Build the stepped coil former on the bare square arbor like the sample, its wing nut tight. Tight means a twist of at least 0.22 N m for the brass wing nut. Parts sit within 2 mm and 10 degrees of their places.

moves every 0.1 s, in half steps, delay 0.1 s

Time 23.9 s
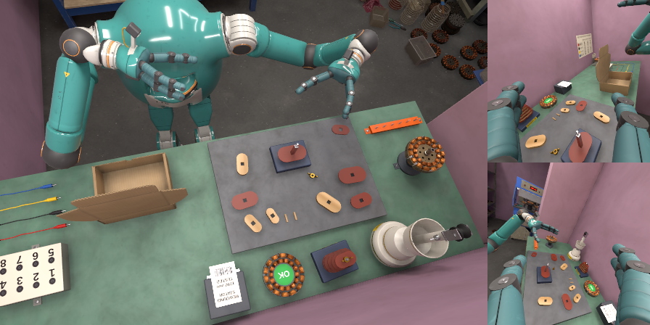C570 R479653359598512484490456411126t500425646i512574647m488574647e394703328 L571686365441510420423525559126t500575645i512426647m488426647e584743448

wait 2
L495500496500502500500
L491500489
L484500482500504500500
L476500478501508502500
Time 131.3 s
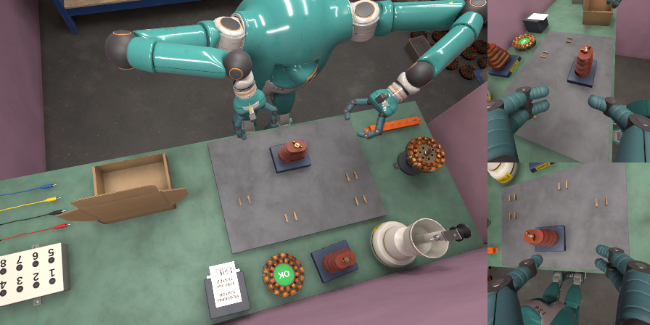C570 R528715357532591473407525474080t500451645i512549646m488548647e437672387 L606719361437564457451511587053t500536634i512465635m488465635e693677441

hold
hold
hold
hold
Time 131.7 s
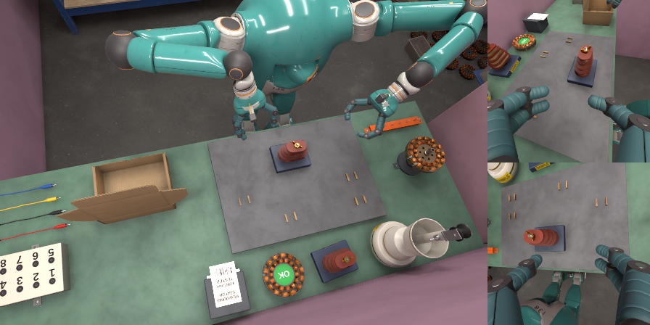C570 R528715356532591473407525474081t500450645i512549646m488548647e437672387 L606719361437564457451511587053t500536634i512465635m488465635e693677441

hold
hold
hold
hold
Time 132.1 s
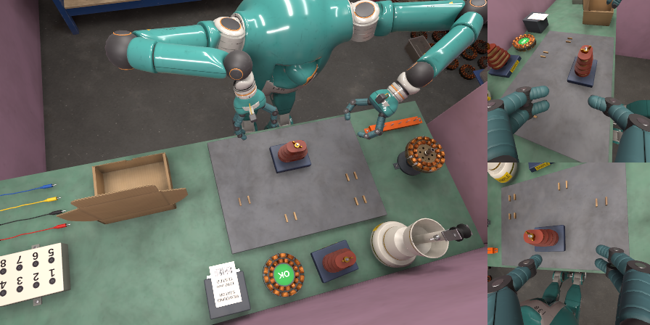C570 R528715356532591473407525474081t500450645i512549646m488548647e437672387 L606719361437564457452511587053t500536634i512465635m488465635e693677441

done
